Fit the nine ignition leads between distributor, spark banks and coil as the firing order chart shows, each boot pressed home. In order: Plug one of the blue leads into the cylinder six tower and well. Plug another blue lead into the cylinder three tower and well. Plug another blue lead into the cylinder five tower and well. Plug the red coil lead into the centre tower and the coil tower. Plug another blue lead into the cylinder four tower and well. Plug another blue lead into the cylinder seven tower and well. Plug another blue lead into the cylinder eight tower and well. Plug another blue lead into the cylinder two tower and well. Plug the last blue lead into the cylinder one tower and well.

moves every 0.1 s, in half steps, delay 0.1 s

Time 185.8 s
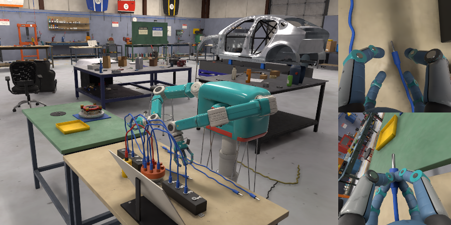C516 R435663744415528544522596480006t500496619i506500619m500515622r484500622e488615786 L526678622529585456474463411047t500530623i530500623m500469623r469500623e565604605

Rm496476484r526496483
Rm496476484r526496483
Rm496476484r526496483 L502500500498498500500t500496500i495500500m500505500r505500500
Rm496476484r526496483 L502510498498492500500
Rm496476484r526496483 L502522494500484500500t500496500i495500500r505500500
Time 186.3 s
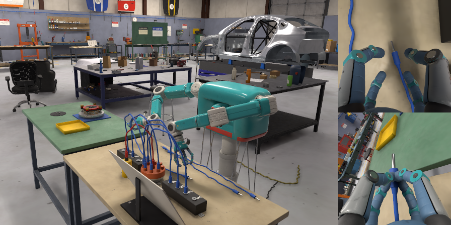C516 R435663744415528544522596480006t500496620i505500619m500515622r484500622e488615786 L527679622529585456475462411044t500528623i529500623m500471623r471500623e565605606

Rm496476484r526496483 L502530492500480500500t500499500i498500500m500501500r502500500
Rm496476484r526496483 L502532492500478500500t500492498i488500496m500512496r512500496
Rm496476484r526496483 L502532492500478500500t500498500i498500500m500502500r502500500
Rm496476484r526496483 L504532492500478500500t500493498i489500496m500511496r511500496
